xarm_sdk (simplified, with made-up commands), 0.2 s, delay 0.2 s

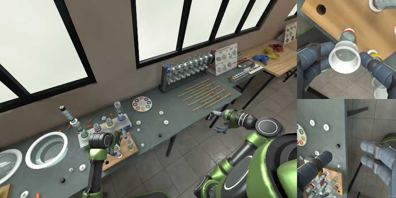R 391 -433 1109, 37 17 -91, -83 -38 -41, 41, tips 0 -29 145, 12 28 147, -12 28 147. L 431 130 915, -6 4 -100, 82 -57 -8, 32, tips 0 25 145, 12 -24 146, -12 -26 146. Base. Camera 110 -16 1692, 66 -12 -74, -18 -98 0
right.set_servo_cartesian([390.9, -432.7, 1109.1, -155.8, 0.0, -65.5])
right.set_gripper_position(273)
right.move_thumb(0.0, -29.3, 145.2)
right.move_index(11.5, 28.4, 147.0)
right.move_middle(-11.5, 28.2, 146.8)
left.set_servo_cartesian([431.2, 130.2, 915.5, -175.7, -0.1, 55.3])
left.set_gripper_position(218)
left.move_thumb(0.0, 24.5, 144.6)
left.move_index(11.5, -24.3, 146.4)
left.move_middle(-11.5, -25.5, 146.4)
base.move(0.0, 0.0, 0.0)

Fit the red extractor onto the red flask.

right.set_servo_cartesian([390.7, -432.7, 1109.2, -155.8, 0.0, -65.5])
right.set_gripper_position(275)
right.move_thumb(0.0, -30.0, 145.1)
right.move_index(11.5, 28.5, 146.9)
right.move_middle(-11.5, 28.3, 146.7)
left.set_servo_cartesian([431.7, 129.7, 937.1, -175.7, -0.1, 55.3])
left.set_gripper_position(113)
left.move_thumb(0.0, -9.3, 127.2)
left.move_index(11.5, 4.6, 134.6)
left.move_middle(-11.5, 3.5, 135.4)
base.move(0.1, -0.1, 0.0)
